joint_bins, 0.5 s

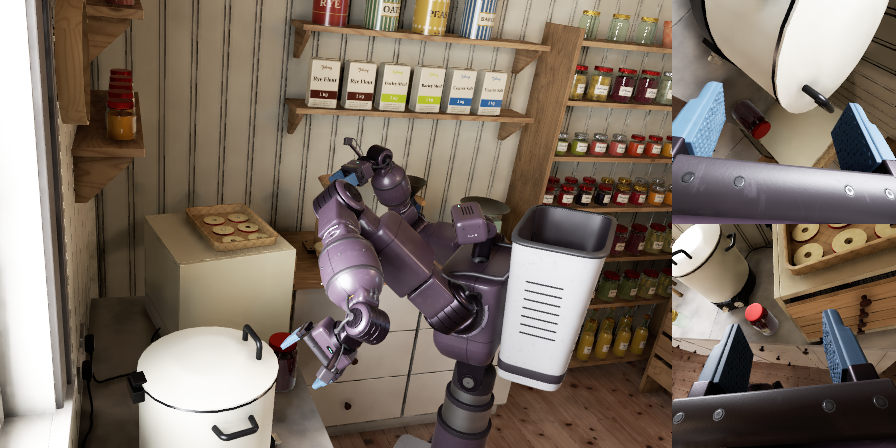R joints 67 44 -7 107 -92 80 12, 590 -123 1394, 38 83 -41, 85 -49 -20, 62. L joints 130 42 96 125 92 95 -42, 278 617 1263, 68 8 -73, 72 9 68, 94. Torso joints 262. Camera -197 1573 1999, 39 -84 -37, -88 -46 11

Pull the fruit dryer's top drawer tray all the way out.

121 122 103 92 112 127 75 155 130 128 128 128 127 126 128 255 128
